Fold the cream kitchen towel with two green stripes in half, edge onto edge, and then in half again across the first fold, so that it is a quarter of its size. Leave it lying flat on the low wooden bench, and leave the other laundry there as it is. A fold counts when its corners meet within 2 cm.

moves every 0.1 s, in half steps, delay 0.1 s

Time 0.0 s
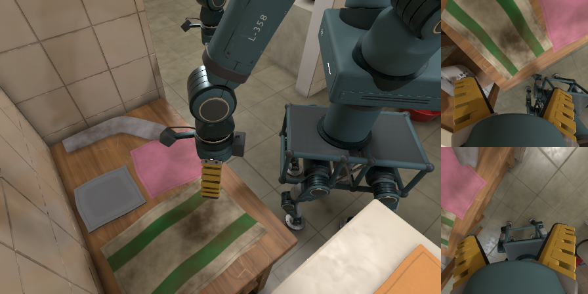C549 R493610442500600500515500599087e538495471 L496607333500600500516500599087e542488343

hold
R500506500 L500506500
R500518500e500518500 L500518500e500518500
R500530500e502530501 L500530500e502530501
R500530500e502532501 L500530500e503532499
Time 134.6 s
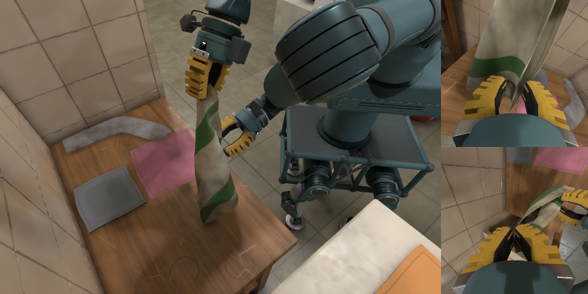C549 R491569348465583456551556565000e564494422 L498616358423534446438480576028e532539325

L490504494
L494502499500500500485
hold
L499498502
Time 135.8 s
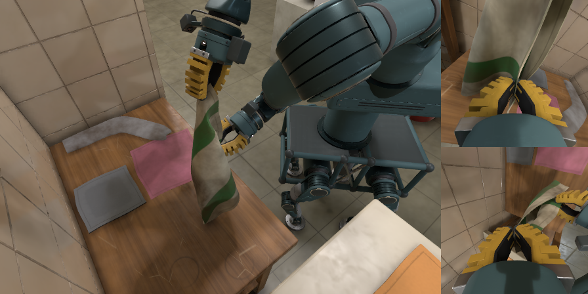C549 R491569348465583456551556565000e564494422 L496617357423534446438480576001e532539325

hold
hold
hold
hold
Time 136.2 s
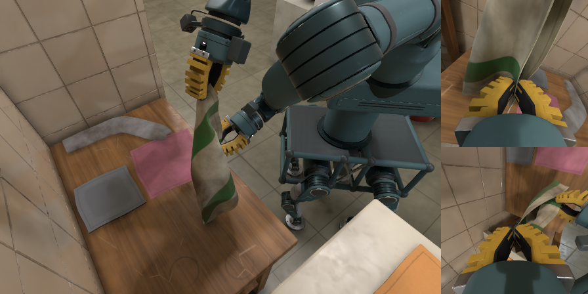C549 R491569348465583456551556565000e564494422 L496617357423534446438480576001e532539325

hold
hold
hold
hold
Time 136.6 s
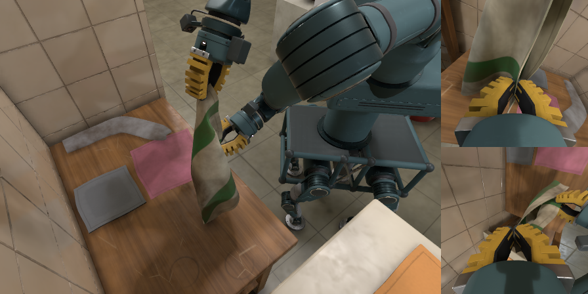C549 R491569348465583456551556565000e564494422 L496617357423534446438480576001e532539325

Le505504491
Le518524478
Le533544461
Le540554457
Le544554454
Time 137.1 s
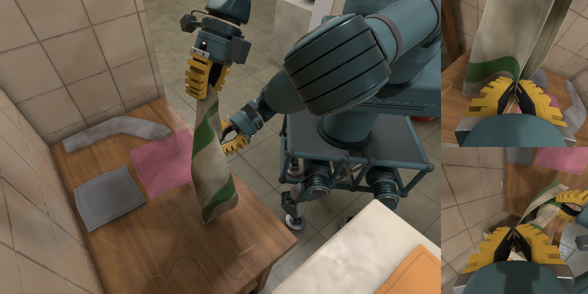C549 R491569348465583456551556565000e564494422 L496617357423535446438480576001e535543321

R500500500 Le546558460
Le548562464
Le551566466
Le552566473
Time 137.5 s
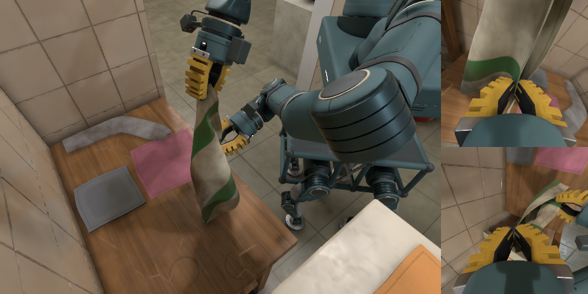C549 R491570348465583456551556565000e564495422 L496617357423535446438480576001e544555313

Le551568477
Le553570483
Le552568487
Le554572493
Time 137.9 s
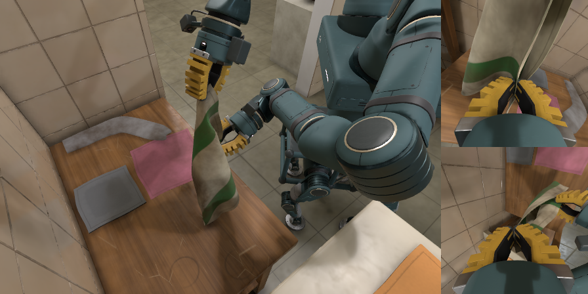C549 R491569348465583456551556565000e564494422 L496617357423535446438480576001e558573307

Le555574498
Le556574504
Le558574509
Le556576515
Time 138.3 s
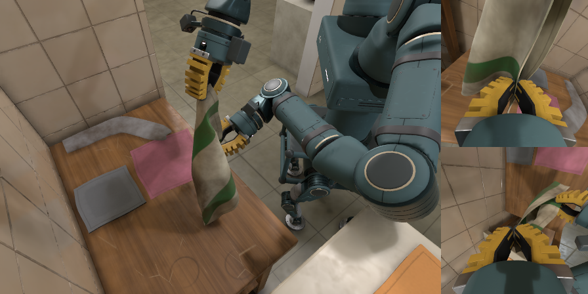C549 R491569348465583456551556565000e564494422 L496617357423535446438480576001e569588307

Le556576523
L498498499500500500500
hold
hold
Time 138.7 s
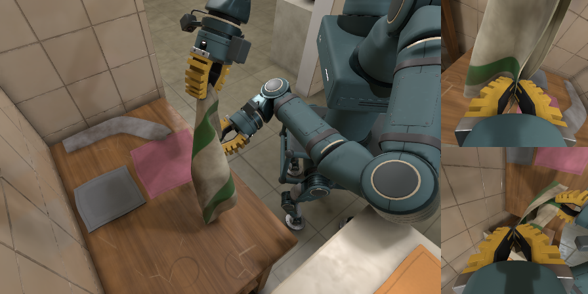C549 R491569349465582456551557565000e564494422 L496616357423534446438480576001e569588307

hold
R500498500
hold
hold
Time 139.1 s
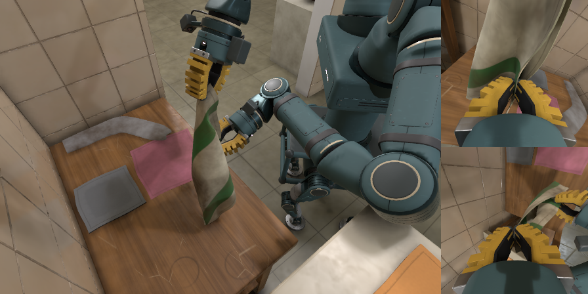C549 R491569348465583456551556565000e564494422 L496616357423534446438480576001e569587307

hold
hold
hold
hold
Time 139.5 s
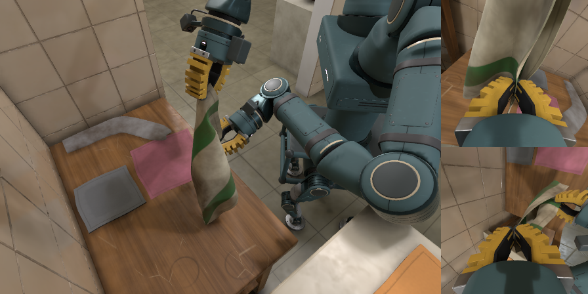C549 R491569348465583456551556565000e564494422 L496616357423534446438480576001e569587307

hold
hold
hold
hold
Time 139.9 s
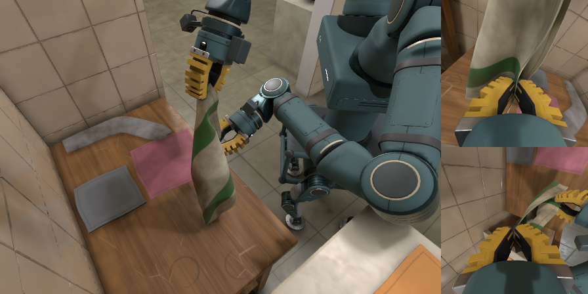C549 R491569348465583456551556565000e564494422 L496616357423534446438480576001e569587307

hold
hold
hold
hold
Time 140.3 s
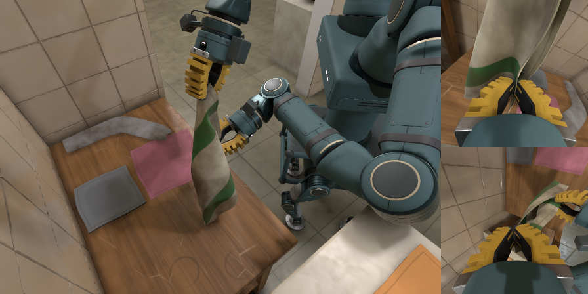C549 R491569348465583456551556565000e564494422 L496616357423534446438480576001e569587307

hold
hold
hold
hold
hold
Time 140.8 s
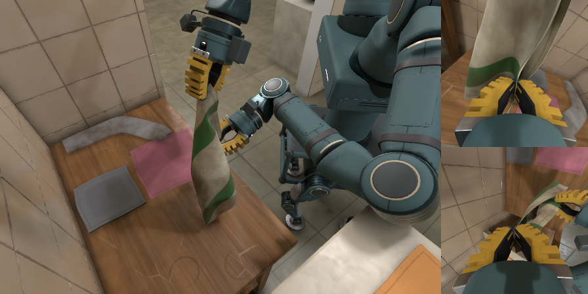C549 R491569348465583456551556565000e564494422 L496616357423534446438480576001e569587307

hold
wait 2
Le475464494
Le449432495
Le437412496
